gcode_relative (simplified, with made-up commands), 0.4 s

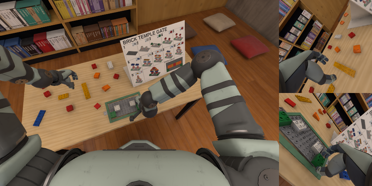R 387 -1 755, 2 -1 -100, 95 32 1, 38, tips 12 14 104, 20 64 105, 5 64 105, -8 35 48. L 462 347 887, -1 0 -100, -100 -4 1, 44, tips 13 -11 104, 20 -68 105, 5 -67 105, -8 -34 55. Base. Head 0 62. Camera 117 1 1423, 47 0 -88, 0 -100 0

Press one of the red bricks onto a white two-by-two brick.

T1 G91 G1 X1.9 Y-74.4 Z28.7 A0.0 B0.0 C-3.5 S44.7
T1 M100 (thumb) 1.0 0.0 0.0
T1 M100 (ring) 0.1 -0.5 4.9
T2 G91 G1 X52.9 Y-62.2 Z-34.4 A0.3 B-0.2 C-6.6 S44.5
